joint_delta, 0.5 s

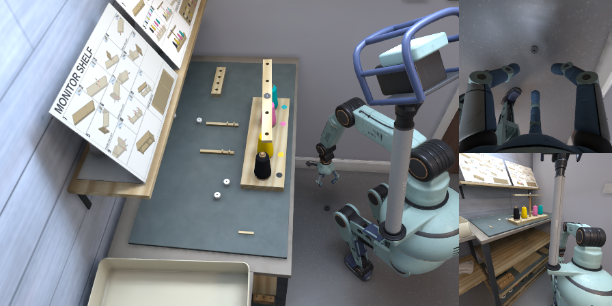R joints -1 82 74 -1 19 81, 408 6 244, -15 0 -99, 19 -98 -3, 60, tips 0 -38 147, 32 19 147, -33 19 146. Torso joints 59. Base. Camera -405 949 2053, 55 -27 -79, -52 -85 -8

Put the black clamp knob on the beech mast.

R500479537499480501501t500500500i501500499m500500500 T454 B500500500
